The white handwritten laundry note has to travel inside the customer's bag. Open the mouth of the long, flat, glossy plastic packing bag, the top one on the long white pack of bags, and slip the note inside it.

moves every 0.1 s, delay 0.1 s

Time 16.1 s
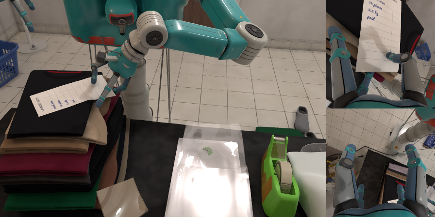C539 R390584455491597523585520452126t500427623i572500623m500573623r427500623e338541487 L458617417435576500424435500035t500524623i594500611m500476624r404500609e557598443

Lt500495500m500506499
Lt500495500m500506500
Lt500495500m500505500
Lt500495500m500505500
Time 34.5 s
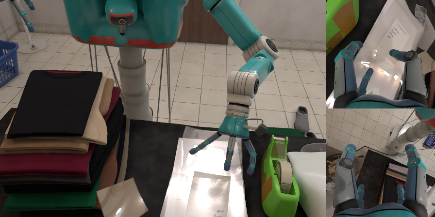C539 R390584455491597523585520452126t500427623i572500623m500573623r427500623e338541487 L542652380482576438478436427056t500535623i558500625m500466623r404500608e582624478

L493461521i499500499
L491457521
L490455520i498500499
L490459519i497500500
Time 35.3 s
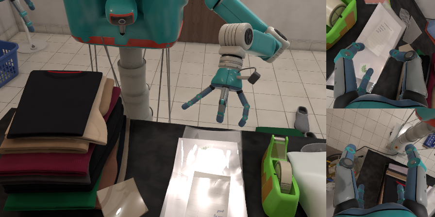C539 R390584455491597523585520452126t500427623i572500623m500573623r427500623e338541487 L537626394482576438478436427056t500535623i553500624m500466623r404500608e588616478

L506514497501500500500
L512529494
L514537493502500500500
L514536493
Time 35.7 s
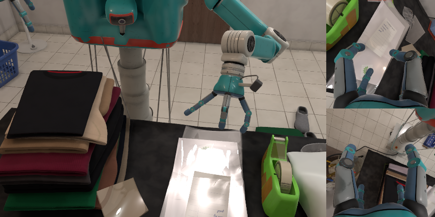C539 R390584455491597523585520452126t500427623i572500623m500573623r427500623e338541487 L539633393482577439478437426056t500535623i552500624m500466623r404500608e588618480

L514536493501500500500
L513535494501500500500
L509527496
L504518499
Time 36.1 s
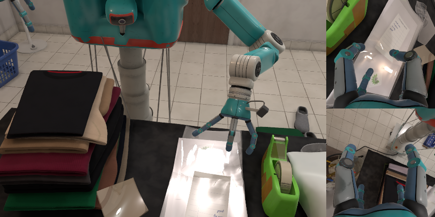C539 R390584455491597523585520452126t500427623i572500623m500573623r427500623e338541487 L545649390482579441478438424056t500535623i552500624m500466623r404500608e587622484

L502513500
L502513501
L502513501
L501512502
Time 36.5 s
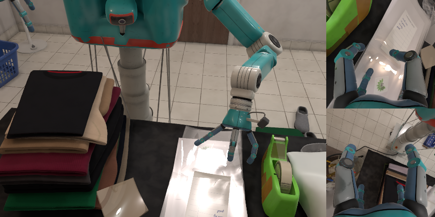C539 R390584455491597523585520452126t500427623i572500623m500573623r427500623e338541487 L547656389482579441478438424056t500535623i552500624m500466623r404500608e586625486

L502506506
L503502512
L504500516
L504499517
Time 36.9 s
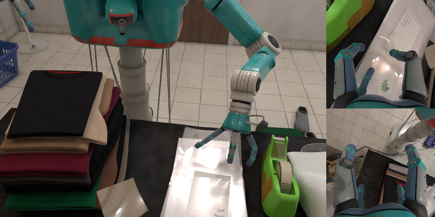C539 R390584455491597523585520452126t500427623i572500623m500573623r427500623e338541487 L547660391482579441478438425052t500535623i552500624m500469622r404500608e587626489

L505499516
L504498515
L502492509
L501486501e501498499
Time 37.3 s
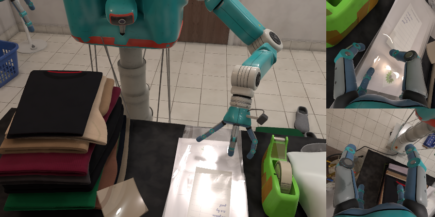C539 R390584455491597523585520452126t500427623i572500623m500573623r427500623e338541487 L549660398482579441478438425052t500535623i552500624m500469623r404500608e590625494

L500485490498498500500
L500487483495497501500
L500490479493496502500
L500492479493495502500
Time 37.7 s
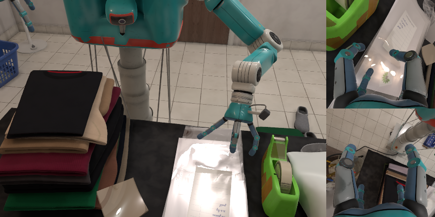C539 R390584455491597523585520452126t500427623i572500623m500573623r427500623e338541487 L549655395483577438480436426056t500535623i552500624m500466623r404500608e589625492

L500495487
hold
hold
hold
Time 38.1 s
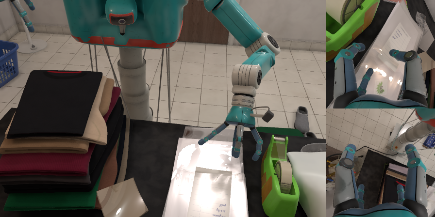C539 R390584455491597523585520452126t500427623i572500623m500573623r427500623e338541487 L549653389485572433484431429056t500535623i552500624m500466623r404500608e587627490

hold
L496501503506500499500
L492503505513500497500
L490503505516500495500
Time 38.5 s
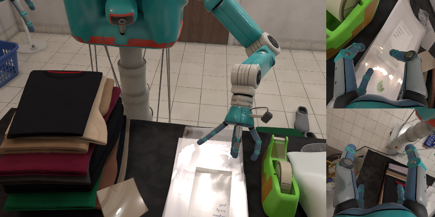C539 R390584455491597523585520452126t500427623i572500623m500573623r427500623e338541487 L549653389485575435484433427056t500535623i552500624m500466623r404500608e586626488

L490503506516500495500
L491503506516500495500
L491503506516499496500
L490503506516499496500
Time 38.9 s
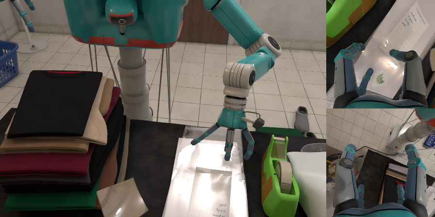C539 R390584455491597523585520452126t500427623i572500623m500573623r427500623e338541487 L544656392491590457480456412056t500535623i552500624m500466623r404500608e584623478

L490504506516500495500
L491504506516500495500
L491504506516500496500
L491504505514500496500
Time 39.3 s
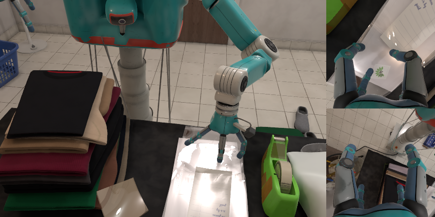C539 R390584455491597523585520452126t500427623i572500623m500573623r427500623e338541487 L540658395498598480479480404056t500535623i552500624m500466623r404500608e578620468

L492506505512500496500
L495510503507500498500
L498513502503500499500
L500511501
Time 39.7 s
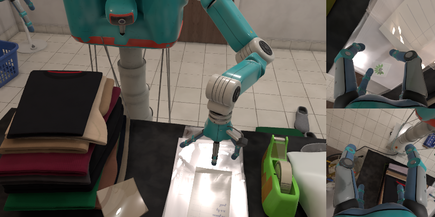C539 R390584455491597523585520452126t500427623i572500623m500573623r427500623e338541487 L538662397501600495479495402056t500535623i552500624m500466623r404500608e572619462

L500507501
L500506501
hold
hold
Li499500500
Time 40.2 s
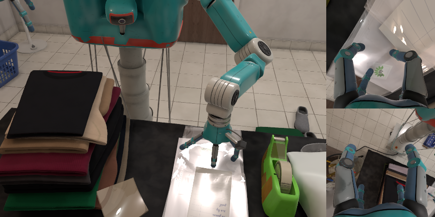C539 R390584455491597523585520452126t500427623i572500623m500573623r427500623e338541487 L538664397502600495479496402055t500535623i552500623m500466622r404500608e571619462

hold
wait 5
L500504501501500501500
L500503501503500500500
hold
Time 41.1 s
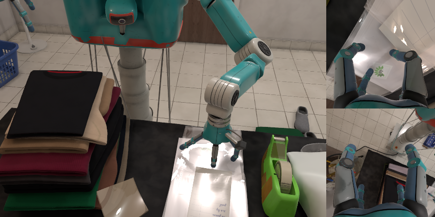C539 R390584455491597523585520452126t500427623i572500623m500573623r427500623e338541487 L538664397502600497478497402055t500535623i552500623m500466622r404500608e571619462

L500502501
hold
hold
hold
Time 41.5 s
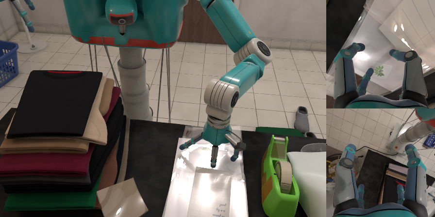C539 R390584455491597523585520452126t500427623i572500623m500573623r427500623e338541487 L537664397503600499478499402055t500535623i552500623m500467622r404500608e570619461

Lt500511501
hold
hold
Lt500506501
Lt500505501
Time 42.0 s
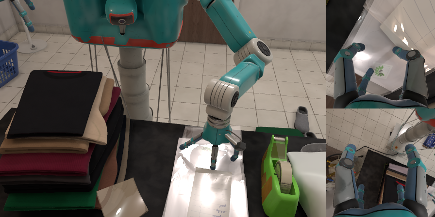C539 R390584455491597523585520452126t500427623i572500623m500573623r427500623e338541487 L537664397503600498478499402063t500543624i552500623m500467623r404500608e570619461

Lt500505501
Lt500505501
Lt500505500
Lt500505500
Lt500505500
hold
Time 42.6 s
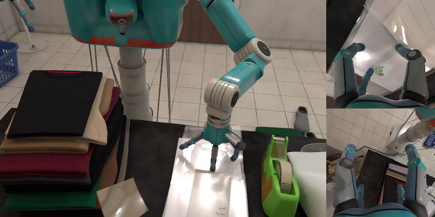C539 R390584455491597523585520452126t500427623i572500623m500573623r427500623e338541487 L537664397503600498478499402071t500551625i552500623m500467623r404500608e570619461

Lt500503500
Lt500503500
Lt500503500
Lt500503500
Lt500503500
Lt500509498
Lt500503500
hold
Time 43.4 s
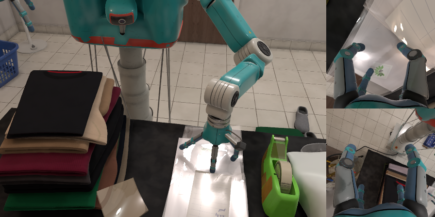C539 R390584455491597523585520452126t500427623i572500623m500573623r427500623e338541487 L537664397503600498478499402076t500556625i552500623m500467623r404500608e570619461

Lt500499501
Lt500501501
hold
Lt500502500
Lt500503500
hold
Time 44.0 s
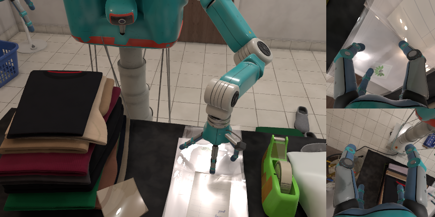C539 R390584455491597523585520452126t500427623i572500623m500573623r427500623e338541487 L537664397503600498478499402080t500560626i552500623m500467623r404500608e570619461

Lt500503500
Lt500503500
Lt500504499
Lt500504499
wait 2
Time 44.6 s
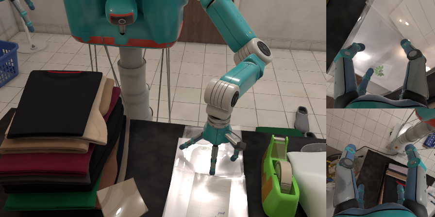C539 R390584455491597523585520452126t500427623i572500623m500573623r427500623e338541487 L537664397503600498478499402084t500564625i552500623m500467623r404500608e570619461

Lt500502500
hold
Lt500502500
Lt500503499
Lt500503499
Lt500503499
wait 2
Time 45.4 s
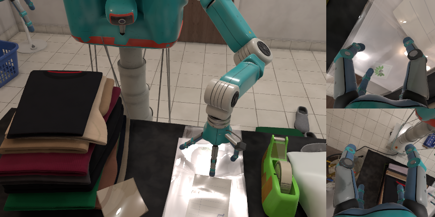C539 R390584455491597523585520452126t500427623i572500623m500573623r427500623e338541487 L537664397503600498478499402089t500570624i552500623m500467623r404500608e570619461

Lt500501500
hold
Lt500502500
hold
Lt500503499
Lt500503499
Lt500502499
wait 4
Lt500506497
hold
hold
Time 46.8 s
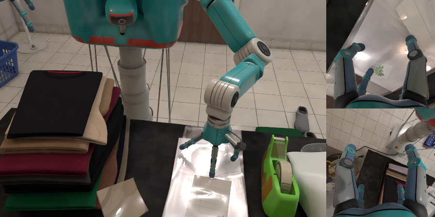C539 R390584455491597523585520452126t500427623i572500623m500573623r427500623e338541487 L537664397503600499478499402095t500575622i552500623m500467623r404500608e570619461

hold
hold
hold
hold
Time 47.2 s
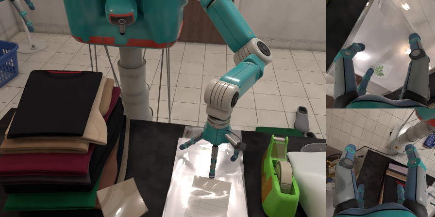C539 R390584455491597523585520452126t500427623i572500623m500573623r427500623e338541487 L537664397503600499478499402099t500579620i552500623m500467623r404500608e570619461

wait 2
L501497502
L501491504
L502484507
L502477511e515488502
L502469513496500501500e524480504
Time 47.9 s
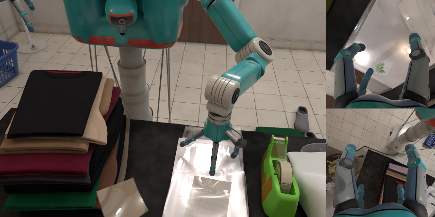C539 R390584455491597523585520452126t500427623i572500623m500573623r427500623e338541487 L538660398502600498479499402100t500579620i551500623m500466623r404500608e572618461

L503462513493500503500e527479508
L503456513489500504500
L503451512486500505500
L502449511485500506500
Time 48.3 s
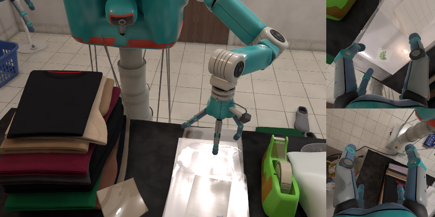C539 R390584455491597523585520452126t500427623i572500623m500573623r427500623e338542487 L539645403499599488479488403100t500579620i551500623m500466623r404500608e582610465

L502452510486500505500
L501470506492500503500t500499500
L501489502
hold
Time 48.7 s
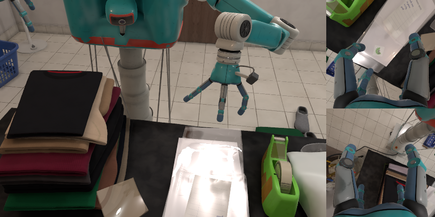C539 R390584455491597523585520452126t500427623i572500623m500573623r427500623e338541487 L539627407494595469480469407100t500579620i551500623m500466623r404500608e590604470

L500499500500500500500
Lt500499501
hold
hold
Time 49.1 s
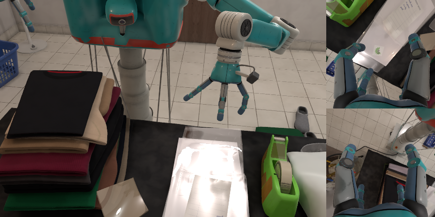C539 R390584455491597523585520452126t500427623i572500623m500573623r427500623e338542487 L539627407493595469480469407099t500578621i551500623m500466623r404500608e590604470

Lt500501500
hold
Lt500501499
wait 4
Lt500500501
hold
Lt500501500
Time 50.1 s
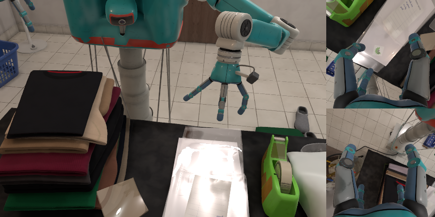C539 R390584455491597523585520452126t500427623i572500623m500573623r427500623e338542487 L539627407493595470480469407100t500579620i551500623m500466623r404500608e590604470

hold
hold
Lt500499500
Lt500499500
done
